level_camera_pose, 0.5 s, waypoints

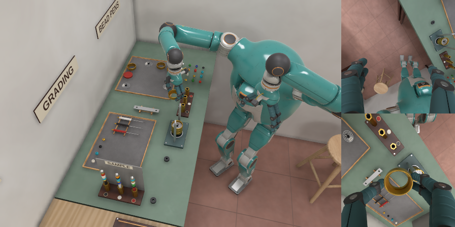R 32 1005 1014, 0 100 0, 63 0 -77, 52, tips 0 -35 145, 12 34 146, -12 34 147. L 335 777 679, 0 100 0, -65 0 76, 126, tips 0 75 145, 12 -74 147, -12 -74 147. Base. Camera 1222, 1 75 66, 100 -2 0
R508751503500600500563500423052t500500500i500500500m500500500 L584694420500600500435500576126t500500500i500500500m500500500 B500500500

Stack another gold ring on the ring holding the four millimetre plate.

R512759481500600500563500423037t500513497i500490498m500490498
